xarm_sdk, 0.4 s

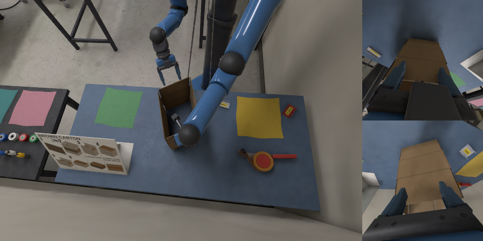R 394 -98 266, 42 42 -81, -71 70 0, 79. L 655 97 272, -17 -17 -97, 71 -70 0, 81. Base. Camera 833 208 1067, -29 -19 -94, -41 91 -6
right.set_servo_cartesian([394.1, -97.6, 265.6, -179.7, 36.1, -134.5])
right.set_gripper_position(712)
left.set_servo_cartesian([654.9, 97.1, 272.0, 179.8, 14.0, 45.3])
left.set_gripper_position(732)
base.move(0.0, 0.0, 0.0)

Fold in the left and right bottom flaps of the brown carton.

right.set_servo_cartesian([400.4, -90.4, 264.4, -179.7, 36.1, -134.6])
left.set_servo_cartesian([647.9, 90.8, 270.0, 180.2, 13.6, 45.4])
base.move(0.0, -0.1, 0.0)
